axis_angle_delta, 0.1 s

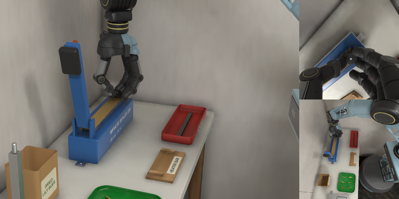R 632 -277 928, 0 0 -100, -83 -56 0, 18, tips 0 -18 174, 30 16 176, 0 24 178, -30 12 175. Base. Camera 430 1016 1428, 8 -92 -37, -99 -10 3

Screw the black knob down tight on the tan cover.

position: 0.2 0.0 0.0; rotation: 0.00 0.00 -1.00 13.3; gripper: 0.3; thumb: 0.0 1.1 -0.4; index: 0.0 -0.5 -0.2; middle: 0.0 -1.4 -0.4; ring: 0.0 0.0 0.0
base: 0.0 0.0 0.0
